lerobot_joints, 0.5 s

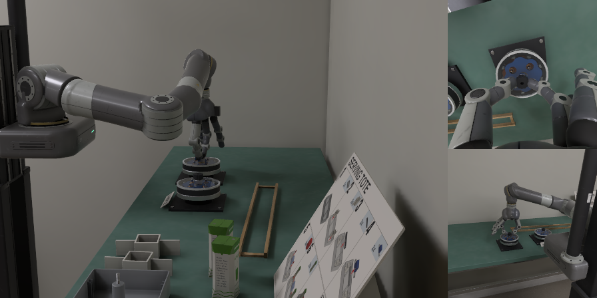R joints 28 101 102 116 134 -132 -119, 481 236 93, 0 2 -100, 29 96 2, 19, tips 0 -23 175, 30 108 170, 0 20 177, -30 110 168. Torso joints 795. Base. Camera 640 -1629 519, -5 97 -22, 100 5 0
{"j1.pos": 28.1, "j2.pos": 100.5, "j3.pos": 102.2, "j4.pos": 115.9, "j5.pos": 133.6, "j6.pos": -131.7, "j7.pos": -119.0, "grip.pos": 13, "thumb_x.pos": 0.0, "thumb_y.pos": -23.0, "thumb_z.pos": 175.3, "index_x.pos": 30.3, "index_y.pos": 107.6, "index_z.pos": 170.2, "middle_x.pos": 0.0, "middle_y.pos": 19.7, "middle_z.pos": 177.3, "ring_x.pos": -30.3, "ring_y.pos": 109.8, "ring_z.pos": 167.6, "t1.pos": 794.7, "forward.pos": 0.0, "left.pos": 0.0, "turn_left.pos": 0.0}

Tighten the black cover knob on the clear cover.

{"j1.pos": 29.7, "j2.pos": 89.5, "j3.pos": 95.2, "j4.pos": 116.7, "j5.pos": 129.3, "j6.pos": -114.8, "j7.pos": -69.6, "grip.pos": 3, "thumb_x.pos": 0.0, "thumb_y.pos": 3.2, "thumb_z.pos": 163.6, "index_x.pos": 30.3, "index_y.pos": 107.5, "index_z.pos": 170.0, "middle_x.pos": 0.0, "middle_y.pos": -19.7, "middle_z.pos": 155.7, "ring_x.pos": -30.3, "ring_y.pos": 97.2, "ring_z.pos": 175.1, "t1.pos": 794.7, "forward.pos": -0.2, "left.pos": 0.0, "turn_left.pos": 0.0}
